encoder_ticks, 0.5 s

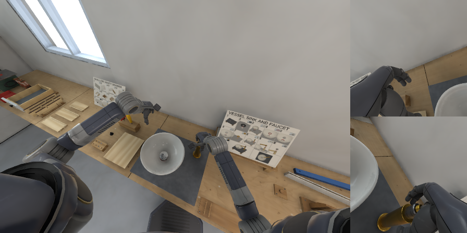R joints 52 11 -75 99 2 -66 13, 466 -97 1018, 0 0 -100, 98 22 0, 55, tips 15 12 124, 23 81 125, 6 81 125, -10 41 65, -22 39 59. L joints 56 62 -82 106 39 -77 44, 520 212 1174, 0 0 -100, -100 0 0, 69, tips 15 -5 125, 24 -88 126, 6 -88 125, -10 -40 66, -21 -39 60. Torso joints 821. Base. Camera 110 12 1679, 65 8 -76, 13 -99 0
2645,2169,1189,3175,2075,1303,2199,55,15,12,124,23,81,125,6,81,125,-10,41,65,-22,39,59,2686,2757,1117,3250,2494,1166,2551,69,15,-5,125,24,-88,126,6,-88,125,-10,-40,66,-21,-39,60,821,0,0,2048

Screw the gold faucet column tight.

2612,2445,1182,3008,2733,1282,1496,55,15,12,124,23,82,126,6,81,125,-10,40,66,-21,40,59,2687,2758,1117,3251,2495,1166,2550,69,15,-4,125,24,-88,126,6,-89,125,-10,-41,66,-21,-39,60,821,0,0,2048
